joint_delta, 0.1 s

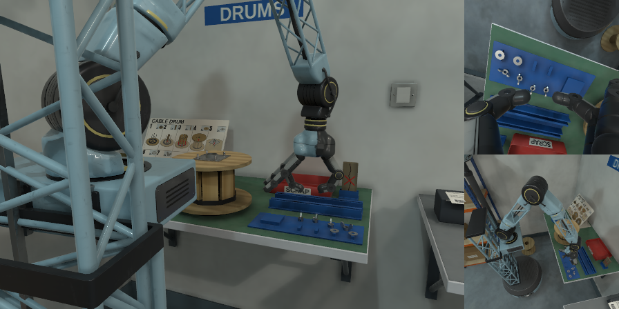R joints 33 34 1 116 1 31 -134, 555 -301 937, -1 3 -100, -18 98 3, 36, tips 0 -31 158, 30 122 160, 0 28 160, -30 122 159. Torso joints 564. Base. Camera -392 -371 1231, 93 30 -20, 30 -95 -1

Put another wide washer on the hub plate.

R541541497490495463480501t500500500i500504496m500500500r500503497 B500500500
